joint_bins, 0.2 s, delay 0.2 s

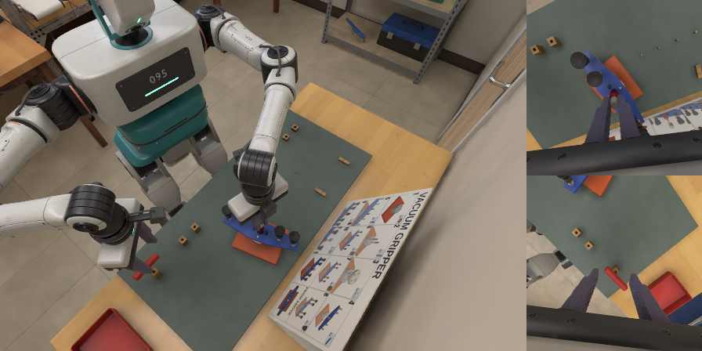R joints 98 56 -83 105 -81 102 1, 439 -270 178, 0 0 -100, 77 -64 0, 60. L joints 98 0 -92 55 -82 93 51, 544 -16 144, 0 0 -100, 8 100 0, 15. Torso joints 336. Base. Camera 774 -196 863, -39 33 -86, 67 74 -2

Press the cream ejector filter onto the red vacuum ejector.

128 128 128 128 128 128 128 119 127 129 127 130 127 127 129 0 128 128 128 128
